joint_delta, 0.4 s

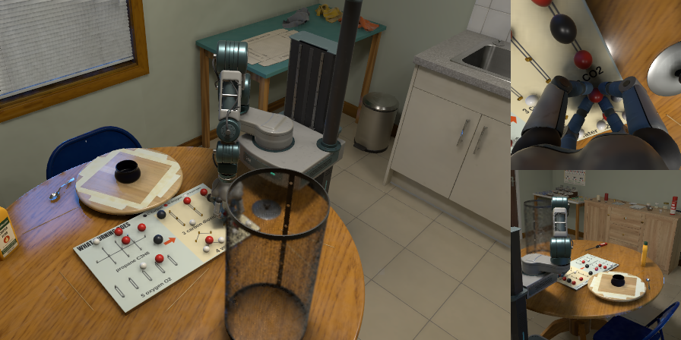R joints 74 -115 35 126 0 20 -59, 338 40 34, 0 0 -100, -17 99 0, 20, tips 0 -20 156, 19 0 156, 0 19 157, -20 0 156. Torso joints 596. Base. Camera 1195 873 1135, -61 -51 -60, -67 74 5

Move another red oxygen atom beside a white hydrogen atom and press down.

R513493530483501487494484t500537472i449500451m500449450r550500452 T499 B500500500
